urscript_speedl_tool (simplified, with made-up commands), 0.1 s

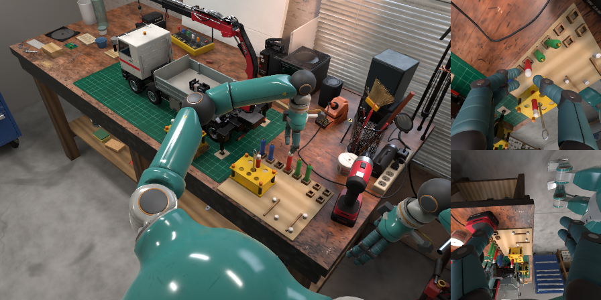R 341 745 478, -25 94 22, -67 0 -74, 110, tips 0 -64 146, 12 63 147, -12 63 147. L 216 786 856, 0 100 0, -1 0 -100, 21, tips 0 20 146, 12 -18 147, -12 -18 146. Base. Camera 1735, 0 69 73, 100 0 0

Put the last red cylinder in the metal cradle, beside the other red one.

right: speedl(in_tool([0.000, 0.000, 0.000, 0.00, 0.00, 0.00]), a=5)
right: rq_move(33)
right: set_thumb([0.000, 0.000, 0.000])
right: set_index([0.000, 0.000, 0.000])
right: set_middle([0.000, 0.000, 0.000])
left: speedl(in_tool([-0.001, 0.024, 0.008, 0.00, 0.00, 0.00]), a=5)
left: rq_move(213)
left: set_thumb([0.000, 0.000, 0.000])
left: set_index([0.000, 0.000, 0.000])
left: set_middle([0.000, 0.000, 0.000])
set_base([0.000, 0.000, 0.00])
